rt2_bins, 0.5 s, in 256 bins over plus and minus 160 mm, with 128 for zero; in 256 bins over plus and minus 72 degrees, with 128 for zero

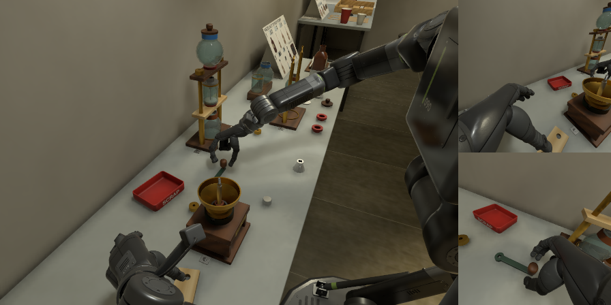R 526 -225 40, 4 37 -93, 99 -14 -2, 43, tips 15 18 125, 23 76 126, 6 75 126, -10 41 63, -22 40 56. L 518 252 162, -5 -56 -83, -92 34 -17, 96, tips 15 12 123, 21 -106 124, 4 -106 125, -13 -107 122, -28 -104 102. Base. Camera 311 547 650, 20 -79 -58, -96 -26 2

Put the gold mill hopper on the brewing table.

0 128 129 142 128 128 128 143 128 128 128 128 128 128 128 128 128 128 127 129 128 127 131 128 128 128 128 128 128 0 128 128 128 128 128 128 128 128 128 128 128 128 128 128 128 128 128 128
